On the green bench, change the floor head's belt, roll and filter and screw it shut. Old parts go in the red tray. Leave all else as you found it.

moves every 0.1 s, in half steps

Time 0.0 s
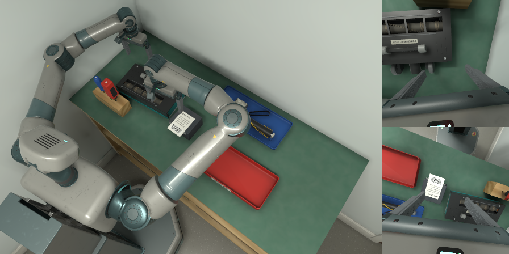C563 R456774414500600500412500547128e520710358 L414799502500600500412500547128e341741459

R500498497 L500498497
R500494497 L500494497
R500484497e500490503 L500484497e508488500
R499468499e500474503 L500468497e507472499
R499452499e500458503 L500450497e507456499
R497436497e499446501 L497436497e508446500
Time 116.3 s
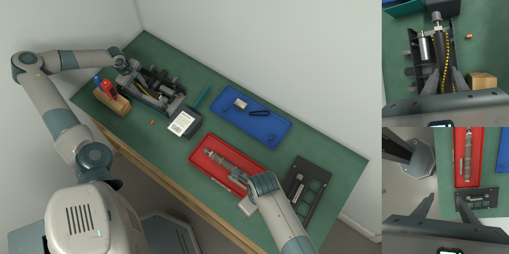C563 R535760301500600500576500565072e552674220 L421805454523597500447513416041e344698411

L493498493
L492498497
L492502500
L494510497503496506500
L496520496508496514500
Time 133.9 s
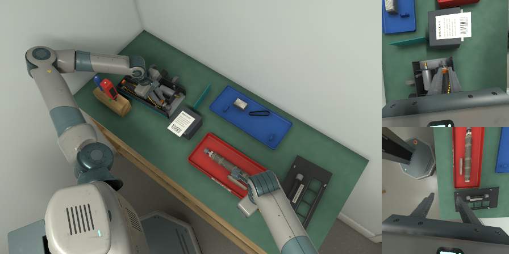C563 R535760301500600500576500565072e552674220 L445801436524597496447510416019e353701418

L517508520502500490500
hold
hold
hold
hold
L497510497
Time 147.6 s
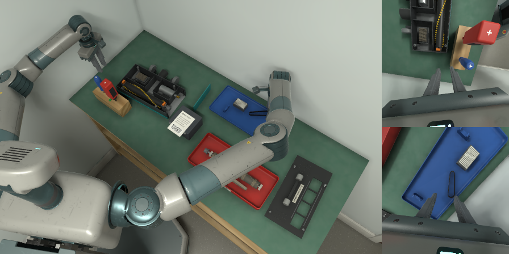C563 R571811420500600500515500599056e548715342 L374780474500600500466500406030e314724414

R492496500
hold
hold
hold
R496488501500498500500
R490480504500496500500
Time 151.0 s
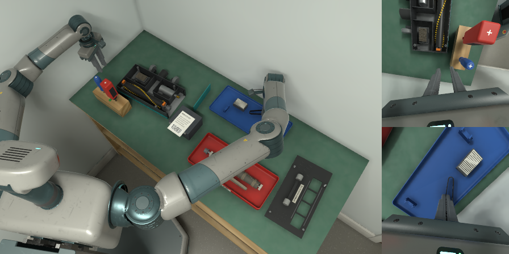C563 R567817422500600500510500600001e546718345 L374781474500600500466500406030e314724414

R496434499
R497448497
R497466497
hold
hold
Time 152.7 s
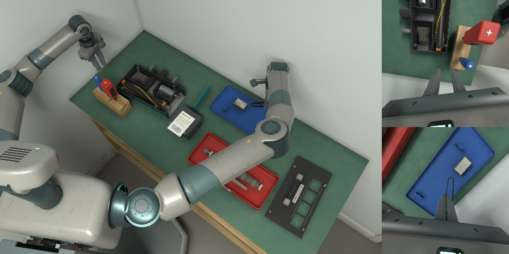C563 R567800423500600500510500600001e548710342 L374781474500600500466500406030e314724414

B500499495
B500497487
B500495477
B500493468
B500491459
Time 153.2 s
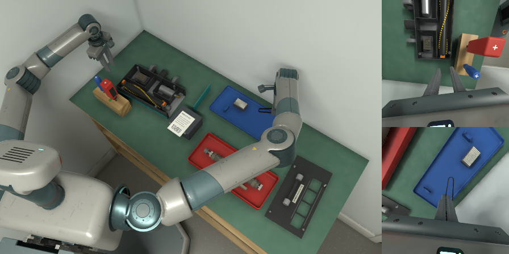C563 R577800411500600500516500599001e553710332 L387781474500600500460500408030e324724418

B499489451
B499487443
B499486436
B499485431
B499484426
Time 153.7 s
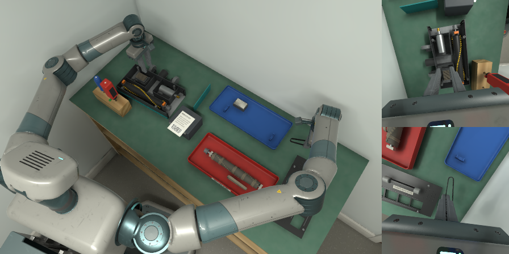C563 R607800367500600500536500593001e566710295 L435781469500600500441500419030e361724427

B499483421
B499482418
B499482416
B498482416
B498482416
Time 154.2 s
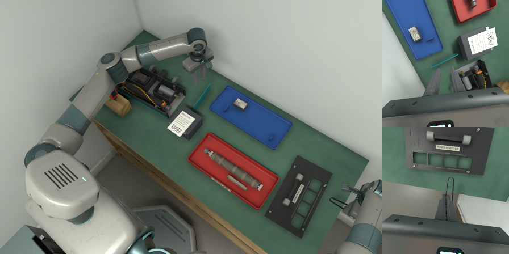C563 R631801297499600500562500578001e571710240 L498781445500600500420499440030e414724427

B499482418
B499483420
B499483424
B499484429
B499486435
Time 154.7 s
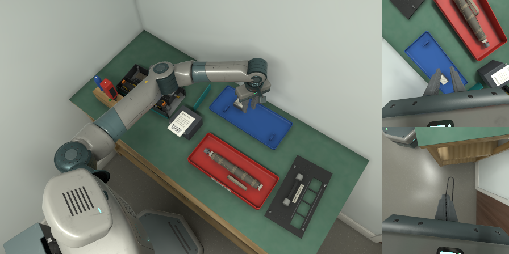C563 R634801226500600500582500557001e560709188 L548781406499600500406499465030e463724412

B499488442
B499489449
B500491457
B500493466
B500495476
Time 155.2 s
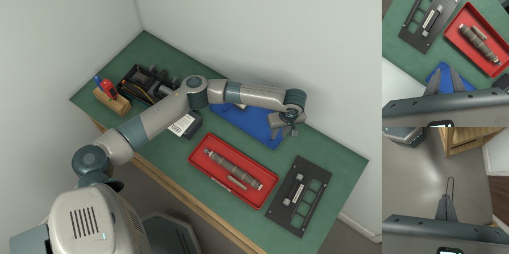C563 R625800182500600501591500542001e546709159 L572780375500600500402500482030e490724396

B500496485
hold
hold
hold
hold
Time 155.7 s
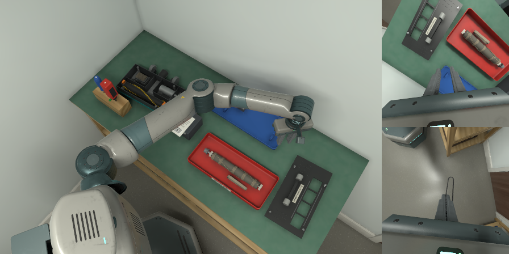C563 R623800176500600500592500540001e543709154 L575781370500600500401500485030e494724393

hold
hold
hold
hold
R494496506 L494498500499502499496
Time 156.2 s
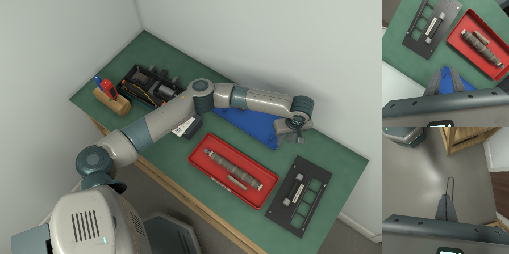C563 R623800176500600500592500540001e543710154 L575780370500600500401500485030e494724393

R488496522501494501500 L482500498493512496500
R477496548506488503500 L465504493486526489500
R461494586510478504500 L439506489475548477500
R445492621514468506500 L414510483465566467500
R432490648515462507500 L394508480461582454500
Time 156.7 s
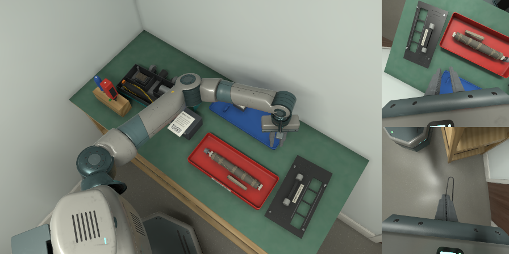C563 R618800190497600505586500551001e543709154 L566782368510598485401512511026e482729404

R427490663518458507500e517500526 L381508476461590446500
R424492669521456507500e522500534 L377506474463590436500
R423494670523456506500e524498538 L379506473467588432500
R423494670524456505500 L389504477473576432500
R423492673524456505500 L403500480480564436500
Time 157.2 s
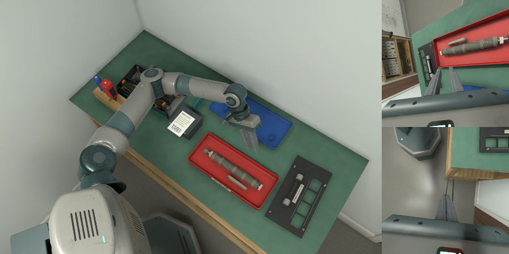C563 R603799224490598517567494574001e546708159 L543784363532581451438556554026e446743422

R424492672525456503500 L425498486485546447500
R423492670525456503500 L448498489489532463500
R424492669527456502500e530514565 L469500494493518479500
R423492670527456499500
R424492669527458499500
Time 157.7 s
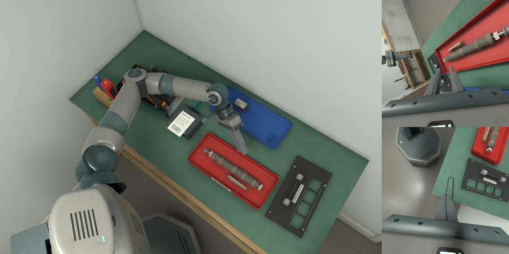C563 R588798258481594529542481589001e552711170 L535784361538571441462571559026e428747425

R423490670528458498500
R424490672528460498500e529528587
R423490670530460496500e527528594 L499498499
R424490669530460493500
R424490669531460492500
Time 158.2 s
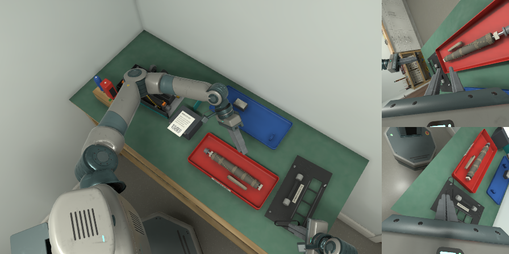C563 R573796293474588540514463592001e558716188 L535784361538571440462571559026e428747425

R424490669531462492500
R424490669533462490500e513544610
R424490669533464490500e508544617
R424490669534464489500e503544620
R426488667534464489500 L499496499
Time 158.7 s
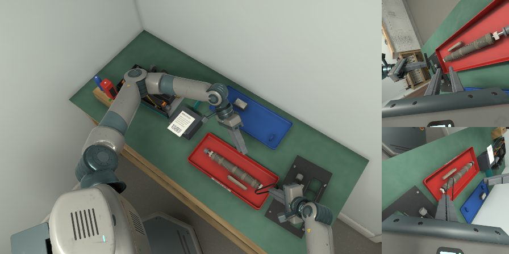C563 R558795327467580550488444582001e560724209 L535784361538571440462571559026e428747425

R427488663534466489500
R433490649531470489500
R440492628528476489500
R455492597521482490500
R468492568516488493500 L500500494
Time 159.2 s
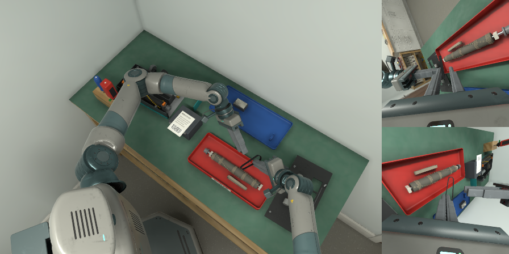C563 R546793355462572558470431566001e558733231 L535784362538571440462571559026e428747425

R483496537510494496500 L506510486
L512524475
R497498503 L519536465e528522486
L523542458e534526483
L522540462e531524483
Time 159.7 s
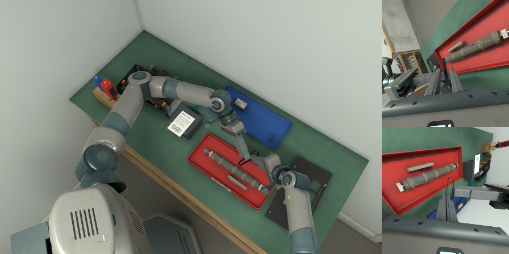C563 R545793358462571560468429563001e556734234 L538790356538571440462571559026e431750424

L517532466
L509522477
L504510487501500499474
hold
hold
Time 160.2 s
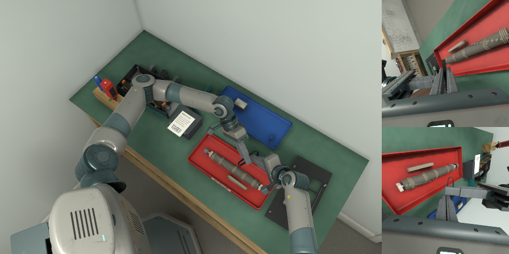C563 R545793358462571560467429563001e556734234 L540794353538571441462571560009e434753422

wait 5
R499498493
L500496497
R499498493
L500498497500500500500
hold
hold
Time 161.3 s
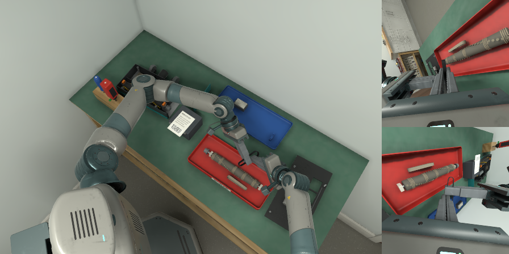C563 R545793358462571560468429563001e557734234 L540794353538571440462571560009e434753422

R499498496500498500511
hold
hold
hold
R499496496
R503488489
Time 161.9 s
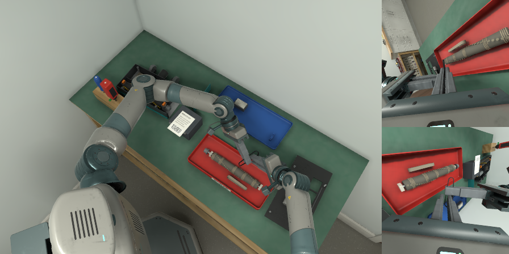C563 R545793357461571559467429563012e557734234 L540794353538571440462571560004e434753422

R509478480
R512474478
R514474480500500500528
R526476489
R541476496e500488511
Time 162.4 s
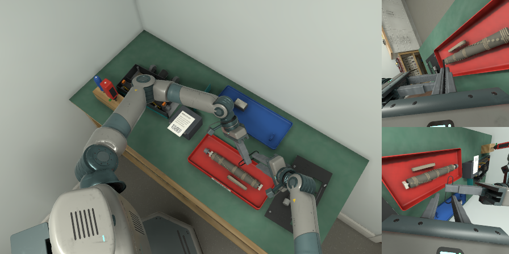C563 R549789354462571559467430563040e558732231 L540794353538571440462571560004e434753422

R548478501
R545480503
R528486500
hold
hold
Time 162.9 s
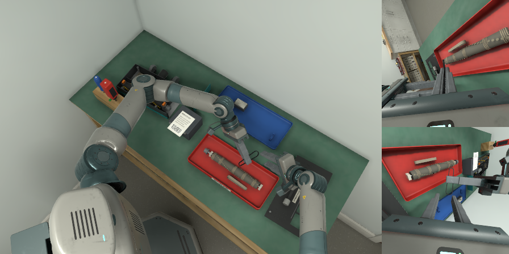C563 R556786355461571559467430563040e557731233 L540794353538571440462571560004e434753422

R500498497
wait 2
L496486501501502499500
L489470508506506494500
R493496484497498494500 L470460529514520483500
R486494463492496489500 L446464556527538471500
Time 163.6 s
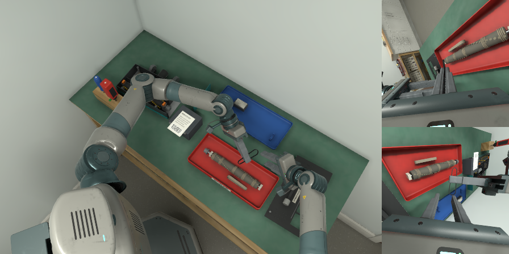C563 R556786355462571559467430563040e557730233 L539790355538571441466570563004e433751423

R475492429483490477500 L423476584540554458500
R464488395474484467500 L407488599549566452500
R455488362464480460500e516388445 L398496611554574450500
R450484342457476456500e509374449 L394500612556578448500
R447484331452472454500 L395500613557580450500e391432517
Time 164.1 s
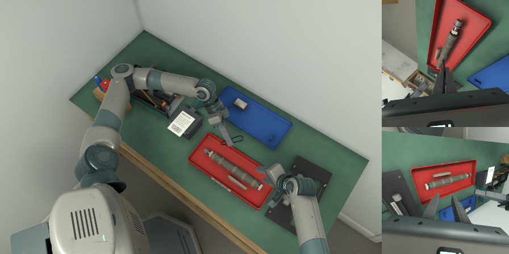C563 R549785335474587541447451569040e561713223 L521788374538577448519548586004e413741429

R447482328450470454500 L395500613556582451500
R451480335450470460500 L395498613556584454500
R457482352454474464500 L394502615556584457500
R466484379461478474500 L394502615557586458500
R474486411471484481500 L395500616557588461500
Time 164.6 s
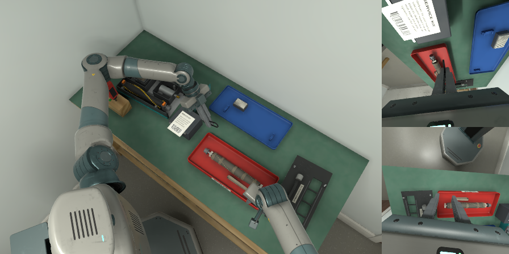C563 R540782307494599512427488567040e559692218 L502788395537582457570506571004e391725430

R482490442480490488500 L395500616556588462500
R490494467489494494500 L395500616556590465500
L394500615554590467500
L394500615556592468500
L397510612553590471500
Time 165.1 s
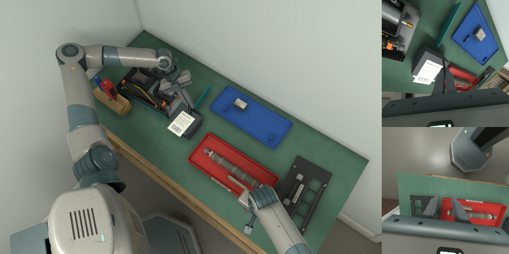C563 R538780297501600500423500563040e558689218 L479789421535588468593465506004e375706426

L400526609553588474500
L415552591544576479500
L438574566534556486500
L461578538521534493500
L480568517
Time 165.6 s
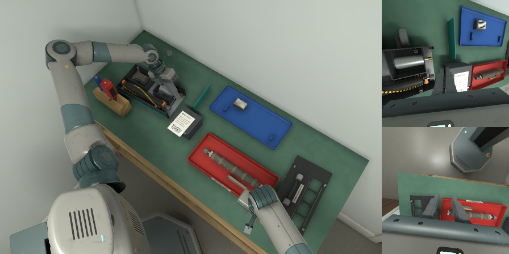C563 R537780297500600500423500563040e558689218 L464800439534591477578458453004e370700424

L491544506
L496522499
hold
hold
R499498499
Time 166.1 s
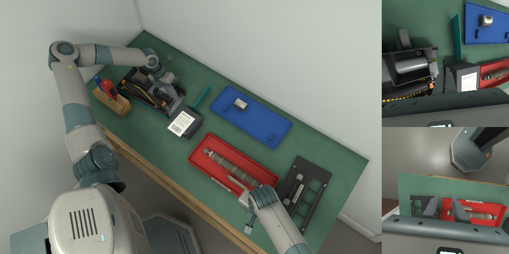C563 R537780297500600500423500563040e558689218 L463806439534591478577459450004e371702424

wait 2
L499498499
L500502500500502500500
L499510501
L499520501
L499530501501502499500
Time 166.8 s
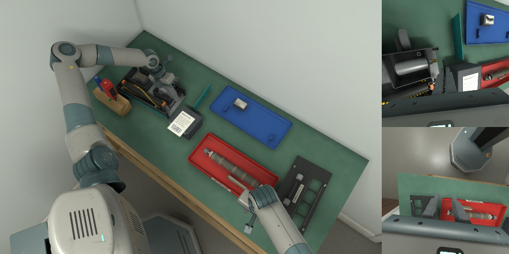C563 R538780298500600500423500563040e558689218 L463808440534591477576459450004e372703425

L497540500
L499546499
L497542497
L499532499
L493518501
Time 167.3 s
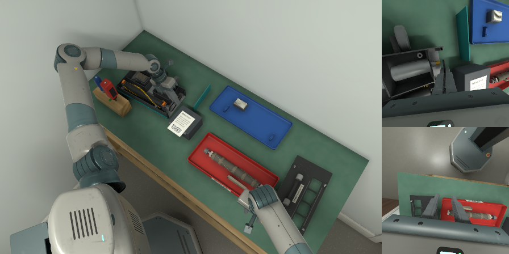C563 R538780298500600500423500563040e558689218 L463816440534591477576459449004e374707426

L490508504
L489506503
L491506503
L494506500
L497506500500500503500
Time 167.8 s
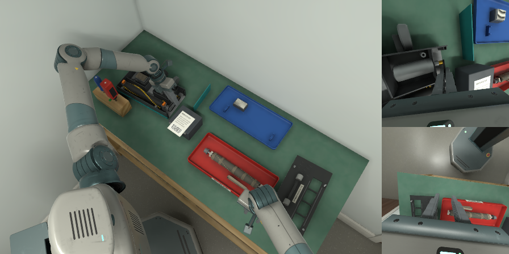C563 R537780298500600500423500563040e558689218 L461818441534591477576459449004e375708426

L496506499508500514500
L493506499517500526500
L492506500524500536500
L490506501526500539500
L490504501528500540500
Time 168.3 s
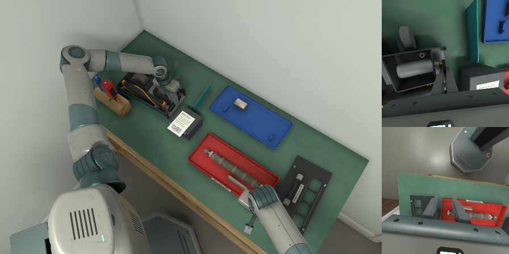C563 R538780298500600500423500563040e558689218 L460819442516598490582481445008e377711427

L490502501526500539500
L490500501519500529500
L490500501
L490498501
L489496503
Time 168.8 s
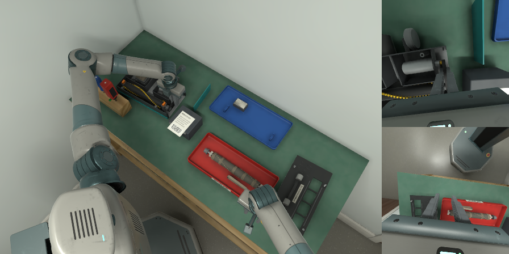C563 R538780298500600500423500563040e558689218 L459819443501600500583499444009e382717428

hold
hold
hold
hold
L497498497500500500510
L497498497500500500506
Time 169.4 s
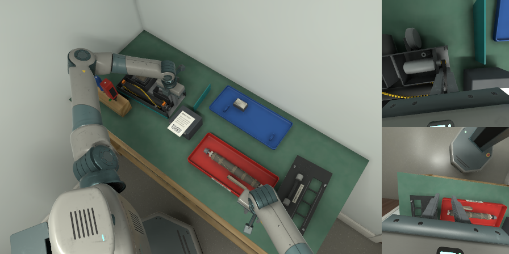C563 R538780298500600500423500563040e558689218 L458819443500600500583500444014e381717428

hold
hold
L499494499
L499486499
L499472499
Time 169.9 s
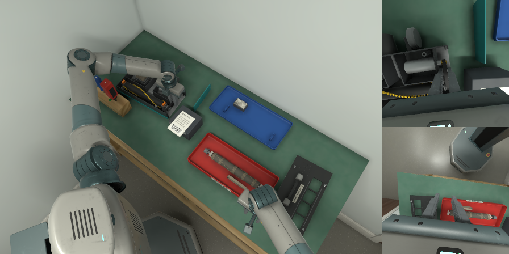C563 R538780298500600500423500563040e558689218 L458818443500600500583500444015e381717428

L499454499
L500440497
L500432497
L509430497500500500509
L540428503
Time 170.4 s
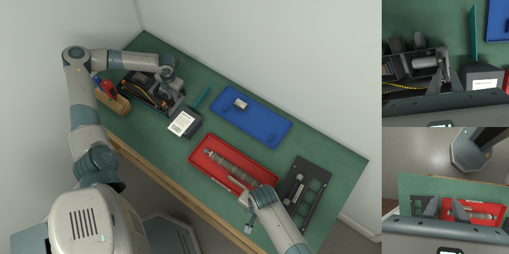C563 R537780298500600500423500563040e558689218 L459807443501600500583500444024e379712427

L576430509
L617446514500498500500
L643466517e633606519
L645486517e644598513
L631496514
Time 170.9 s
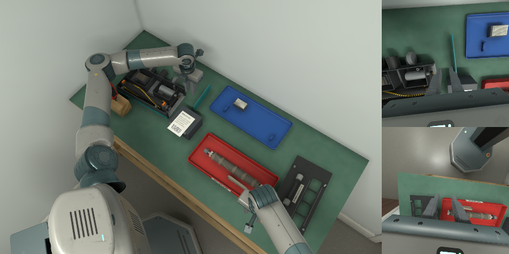C563 R538780298500600500423500563040e558689218 L483799447500600499584499445024e396727430

L595508508
L561514505
L530514502
hold
hold
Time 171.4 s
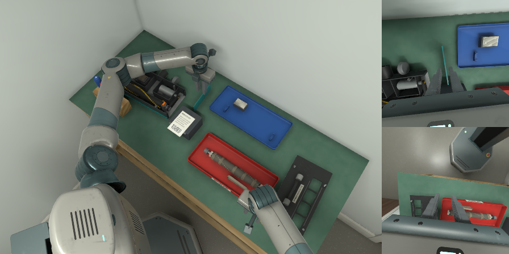C563 R537780298500600500423500563040e558689218 L493801448500600500584500445024e409734430

hold
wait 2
L499512496
L499528496
L499546496
L499554499
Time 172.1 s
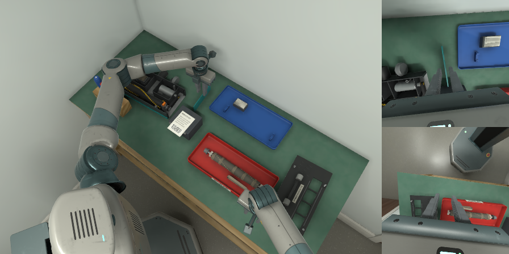C563 R537780298500600500423500563040e558689218 L493805448500600500584500445024e410736430

L500548497
L500538497
L500522497500500500500
L499508499
hold
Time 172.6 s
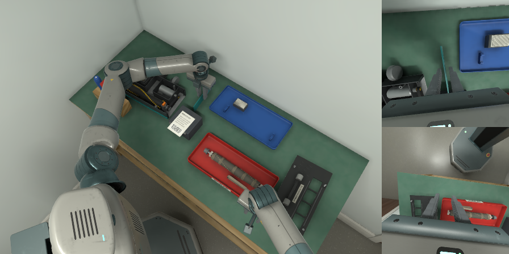C563 R538780298500600500423500563040e558689218 L494813448500600500584500445024e410739429

hold
L497498497500500500476
hold
hold
hold
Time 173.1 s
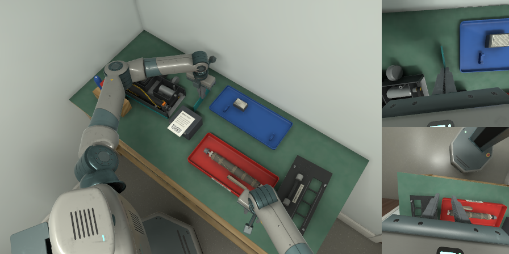C563 R538780298500600500423500563040e558689218 L493813448500600500584500445003e410739429

L500494497
L500484497
L500472497
L499464499
L499466499
L499476499
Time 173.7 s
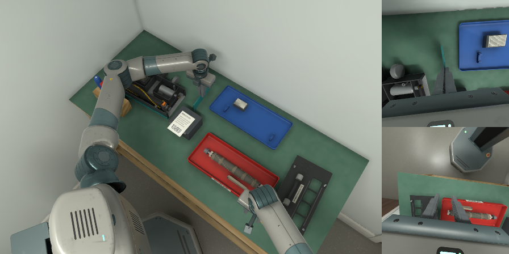C563 R538780298500600500423500563040e558689218 L493809448500600500584500445003e410737430

hold
hold
hold
L499474496
L496448499
